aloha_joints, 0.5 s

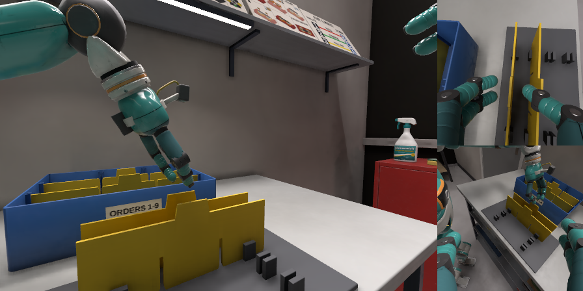R joints 57 59 -5 117 119 -82 52, 377 -111 318, -3 85 -52, 97 16 20, 126, tips 0 -75 146, 12 74 147, -12 74 147. L joints 63 71 -34 122 76 -79 112, 487 200 163, 43 -26 -86, -62 -78 -7, 32, tips 0 25 145, 12 -24 147, -12 -24 146. Torso joints 469. Base. Camera 194 30 236, 94 32 -7, 33 -95 0
[1.092, 1.242, -0.602, 2.133, 1.319, -1.378, 1.954, 0.25, 0.000, 0.025, 0.145, 0.012, -0.024, 0.147, -0.012, -0.024, 0.146, 0.991, 1.028, -0.083, 2.042, 2.082, -1.425, 0.899, 1.00, 0.000, -0.075, 0.146, 0.012, 0.074, 0.147, -0.012, 0.074, 0.147, 0.469, 0.000, 0.000, 0.000]

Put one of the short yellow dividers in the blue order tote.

[0.999, 1.220, -0.640, 2.139, 1.215, -1.301, 1.940, 0.12, 0.000, 0.017, 0.145, 0.012, -0.014, 0.147, -0.012, -0.016, 0.146, 0.990, 1.028, -0.083, 2.041, 2.082, -1.426, 0.899, 1.00, 0.000, -0.075, 0.146, 0.012, 0.074, 0.147, -0.012, 0.074, 0.147, 0.469, 0.000, 0.000, 0.000]
